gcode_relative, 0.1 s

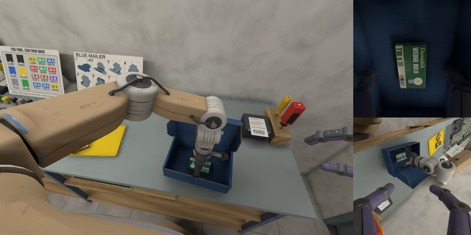R 344 -161 1240, 17 70 -70, 0 71 71, 64, tips 0 -41 146, 0 40 147. L 389 73 907, 4 3 -100, -99 -15 -4, 124, tips 0 67 148, 0 -74 147. Base. Head 25 47. Camera 89 31 1508, 62 29 -73, 42 -91 0

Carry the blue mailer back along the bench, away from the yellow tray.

T1 G91 G1 X0.0 Y0.0 Z0.0 A0.0 B0.0 C0.0 S64.6
T2 G91 G1 X1.3 Y-5.2 Z-6.7 A0.0 B0.0 C0.2 S126.1
